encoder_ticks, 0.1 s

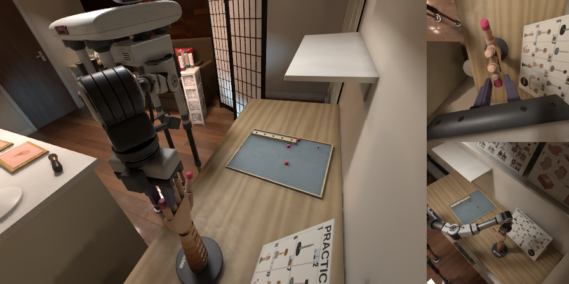R joints 65 106 -84 50 -81 104 -126, 745 -416 368, 1 0 -100, 93 38 1, 27. Torso joints 663. Base. Camera 1012 -512 680, -57 56 -60, 76 63 -14
2793,3252,1093,2612,1123,3236,615,27,663,0,0,2048

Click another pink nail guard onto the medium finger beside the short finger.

2782,3267,1096,2588,1127,3252,605,27,663,0,0,2048
